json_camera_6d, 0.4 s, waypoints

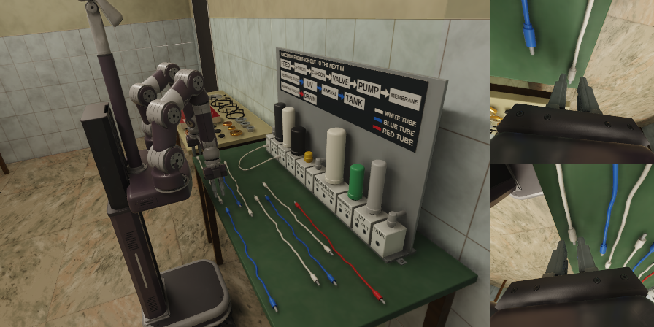R -113 130 1332, 17 97 18, 94 -22 27, 22. L -272 -59 1733, -2 73 68, -94 22 -27, 23. Base. Camera 759, -9 -89 -46
{"right": {"position": [-0.113, 0.130, 1.332], "rotation": [-0.303, -0.120, 0.945, 0.937, -0.218, 0.273], "gripper": 0.022}, "left": {"position": [-0.272, -0.059, 1.733], "rotation": [0.347, 0.642, -0.683, -0.938, 0.222, -0.268], "gripper": 0.023}, "base": [0.000, 0.000, 0.000]}

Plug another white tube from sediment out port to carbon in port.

{"right": {"position": [-0.111, 0.155, 1.351], "rotation": [-0.304, -0.121, 0.945, 0.937, -0.219, 0.273], "gripper": 0.022}, "left": {"position": [-0.269, -0.033, 1.746], "rotation": [0.347, 0.642, -0.684, -0.938, 0.222, -0.267], "gripper": 0.023}, "base": [0.000, 0.000, 0.000]}
